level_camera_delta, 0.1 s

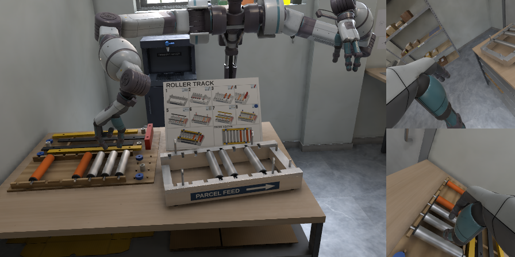R -328 537 1062, 2 100 0, -100 2 -5, 16, tips 21 32 153, 23 83 155, 9 55 93. L 601 332 1311, 0 100 0, -4 0 100, 119, tips 21 14 152, 30 -130 154, 6 -130 154. Base. Camera 1512, -2 42 91, 100 5 0

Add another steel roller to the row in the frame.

R453518509500501504501t500500500i500500500m500500500 L500500500500500500500t500500500i500500500 B500500500
